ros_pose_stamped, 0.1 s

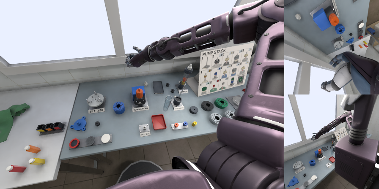R 590 -120 326, 95 30 -4, -22 59 -78, 52, tips 13 7 105, 20 72 106, 5 72 105, -8 34 55, -18 32 50. Base. Head -18 52. Camera 123 -25 616, 59 -19 -79, -31 -95 0
pose: {position: {x: 0.5896, y: -0.1205, z: 0.3263}, orientation: {x: -0.408, y: 0.594, z: -0.203, w: 0.663}}
gripper: {position: 0.0525}
thumb: {thumb_x: 0.0129, thumb_y: 0.0066, thumb_z: 0.1045}
index: {index_x: 0.0196, index_y: 0.0717, index_z: 0.1056}
middle: {middle_x: 0.0052, middle_y: 0.0717, middle_z: 0.1049}
ring: {ring_x: -0.0082, ring_y: 0.0339, ring_z: 0.0554}
little: {little_x: -0.0182, little_y: 0.0323, little_z: 0.0495}
base: {forward: 0.0000, left: 0.0000, turn_left: 0.000}
head: {pan: -0.313, tilt: 0.907}

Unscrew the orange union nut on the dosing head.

pose: {position: {x: 0.5891, y: -0.1209, z: 0.3236}, orientation: {x: -0.379, y: 0.617, z: -0.202, w: 0.660}}
gripper: {position: 0.0527}
thumb: {thumb_x: 0.0130, thumb_y: 0.0064, thumb_z: 0.1045}
index: {index_x: 0.0196, index_y: 0.0716, index_z: 0.1056}
ring: {ring_x: -0.0080, ring_y: 0.0340, ring_z: 0.0559}
little: {little_x: -0.0181, little_y: 0.0323, little_z: 0.0495}
head: {pan: -0.312, tilt: 0.906}
